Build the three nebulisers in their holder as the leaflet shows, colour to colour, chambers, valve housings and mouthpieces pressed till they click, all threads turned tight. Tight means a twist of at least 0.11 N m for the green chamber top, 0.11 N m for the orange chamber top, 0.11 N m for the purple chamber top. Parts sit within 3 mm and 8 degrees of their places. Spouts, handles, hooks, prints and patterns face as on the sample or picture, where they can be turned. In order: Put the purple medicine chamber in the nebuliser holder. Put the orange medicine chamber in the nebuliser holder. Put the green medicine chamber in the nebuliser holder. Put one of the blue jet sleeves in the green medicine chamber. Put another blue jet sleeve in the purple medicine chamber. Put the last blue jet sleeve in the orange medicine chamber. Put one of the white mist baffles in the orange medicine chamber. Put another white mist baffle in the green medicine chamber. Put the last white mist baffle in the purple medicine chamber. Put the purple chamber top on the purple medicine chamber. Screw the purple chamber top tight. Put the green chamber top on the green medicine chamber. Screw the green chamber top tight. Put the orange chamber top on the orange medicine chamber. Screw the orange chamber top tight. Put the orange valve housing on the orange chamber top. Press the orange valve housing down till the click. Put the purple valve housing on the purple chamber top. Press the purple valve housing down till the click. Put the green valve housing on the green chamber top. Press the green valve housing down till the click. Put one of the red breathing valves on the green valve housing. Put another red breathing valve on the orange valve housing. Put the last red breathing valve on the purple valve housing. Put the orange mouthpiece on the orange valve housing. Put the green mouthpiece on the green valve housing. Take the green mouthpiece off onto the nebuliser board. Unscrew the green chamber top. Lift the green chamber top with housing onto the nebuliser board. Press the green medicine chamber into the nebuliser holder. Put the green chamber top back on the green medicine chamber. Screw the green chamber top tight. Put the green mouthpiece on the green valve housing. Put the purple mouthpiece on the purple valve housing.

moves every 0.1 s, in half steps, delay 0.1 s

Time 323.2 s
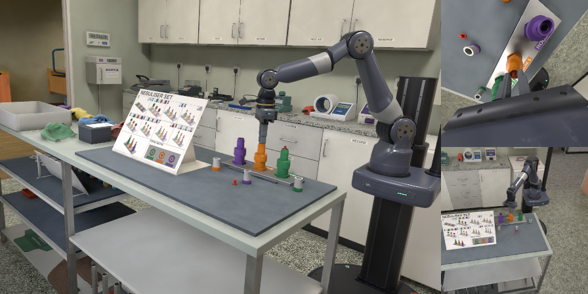C515 R540569559500600499490501599017e617477567

R498470496500500502508
R490468484
R478478468
R464500448502498498500
R454518434502494498500
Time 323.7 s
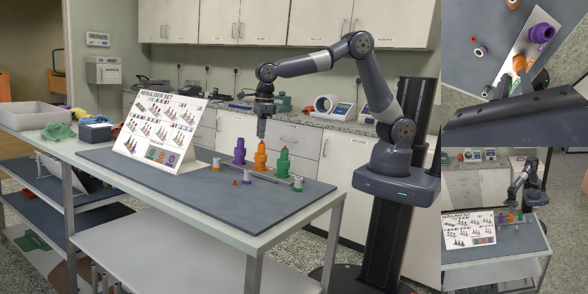C515 R536564554499600499490501599025e617478566

R450532428500494500500
R450538428498494502500
R452544430498494500500
R454544432500494500500
R456544436500494502500
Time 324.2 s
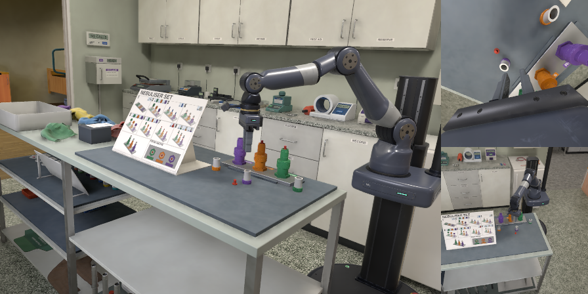C515 R523573535501600500484501599025e603492556

R460542444
R472536462
R488526480500498500500
R496512494
R500502500
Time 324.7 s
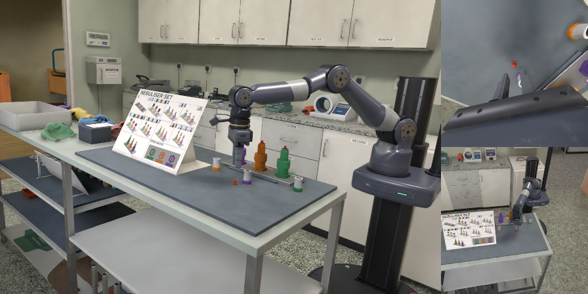C515 R515583524500600500481500598025e594507549

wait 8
R502498502
hold
hold
hold
hold
hold
R502512500
R502528500
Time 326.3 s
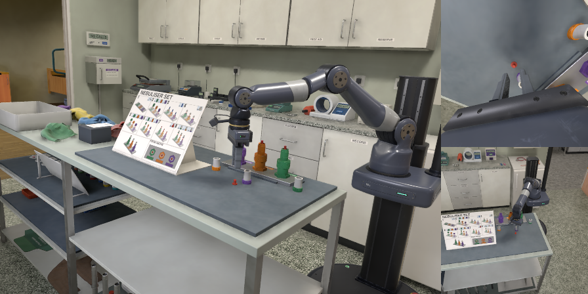C515 R515583524500600500481500598025e594507549

R502538500
R502538502
R502536502
R502534500
R502526500
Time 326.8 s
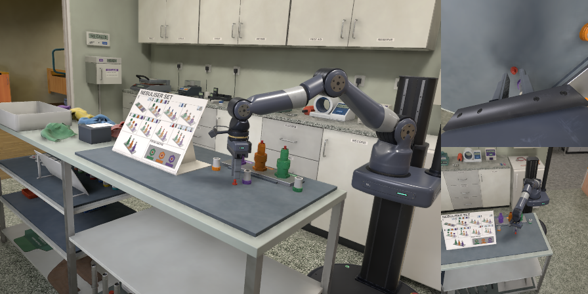C515 R515594524500600500481500598025e592510548

R502514500
R502506502
hold
hold
R502498502498500500476
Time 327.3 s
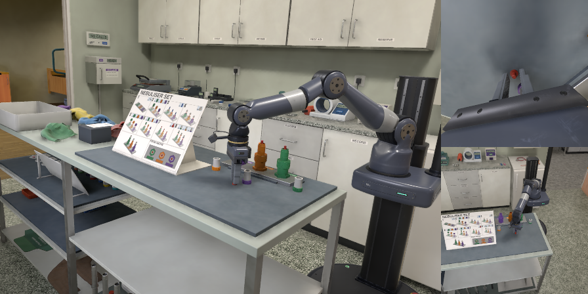C515 R515597524500600500481500598025e591512548

hold
hold
hold
hold
hold
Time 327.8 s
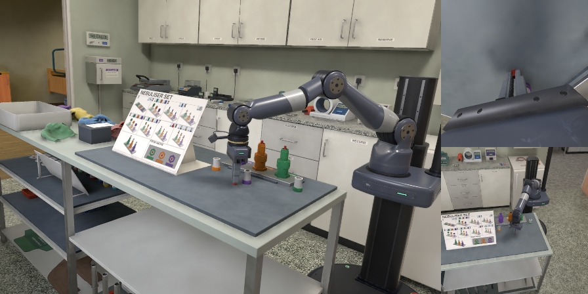C515 R515597524500600499481501598007e591512548

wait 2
R502480500
R502460502
R502436510500502500500
R504422524500504500500
R508420544500508500500
